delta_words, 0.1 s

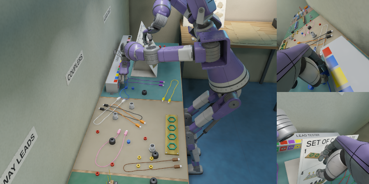R 59 718 1488, 0 100 0, -56 0 83, 20, tips 15 29 124, 24 65 126, 6 65 125, -10 40 66. L -114 910 1322, -5 100 1, 8 0 100, 8, tips 14 -36 124, 23 -58 125, 6 -58 125, -11 -43 56. Base. Camera 966, 0 60 80, 100 1 0

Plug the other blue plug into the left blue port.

R right 0t500500500i500500500m501501500r500500500 L left 3 down 1 tipaway 1 tipleft 4 close 8t506480492i498512495m499508497r500500500
